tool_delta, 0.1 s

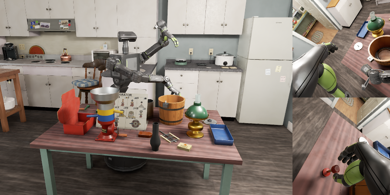R 286 635 1960, 0 100 0, 96 0 -27, 37, tips 15 21 125, 21 73 126, 4 73 126, -13 73 122, -27 75 110. L 206 138 1999, 0 100 0, -79 0 61, 96, tips 15 29 113, 21 -122 114, 4 -122 115, -13 -123 111, -29 -119 91. Base. Camera 748, 0 30 95, 100 -1 0

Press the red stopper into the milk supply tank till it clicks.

R499500512500500500499t500500500r500499500l500500500 L500500500500500500500t500500500i500500500m500500500r500500501l500500501 B500500500
